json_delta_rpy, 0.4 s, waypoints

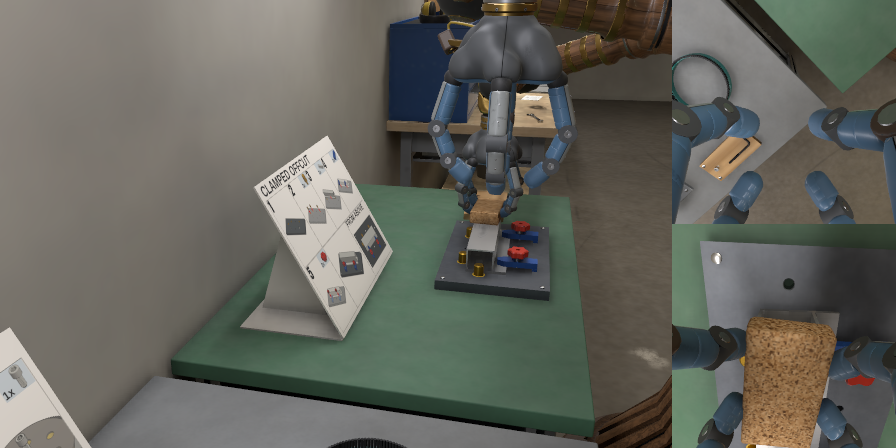R 492 -41 913, 1 2 -100, -74 67 1, 72, tips 0 -47 176, 39 17 174, 3 45 176, -44 -12 175. L 438 679 1184, 0 0 -100, 0 -100 0, 60, tips 0 40 179, 40 0 179, 0 -40 179, -39 0 179. Base. Camera 396 1501 1397, 27 -91 -33, -96 -28 -1

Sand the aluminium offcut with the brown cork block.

{"right": {"position": {"x": -1.3, "y": 94.7, "z": -3.8}, "rotation": {"roll": -0.9, "pitch": 0.3, "yaw": 0.1}, "grip": 0.29, "thumb": {"thumb_x": 1.0, "thumb_y": 26.1, "thumb_z": -12.0}, "index": {"index_x": -24.7, "index_y": -38.8, "index_z": -13.6}, "middle": {"middle_x": -24.4, "middle_y": -33.8, "middle_z": -18.2}, "ring": {"ring_x": 31.5, "ring_y": 34.4, "ring_z": -16.1}}, "left": {"position": {"x": 1.2, "y": 1.2, "z": -1.1}, "thumb": {"thumb_x": 0.0, "thumb_y": -0.1, "thumb_z": 0.0}, "index": {"index_x": 0.4, "index_y": 0.0, "index_z": 0.1}, "middle": {"middle_x": 0.0, "middle_y": -0.3, "middle_z": 0.1}, "ring": {"ring_x": -0.9, "ring_y": 0.0, "ring_z": 0.0}}, "base": {"forward": 0.0, "left": -0.3, "turn_left": -0.1}}
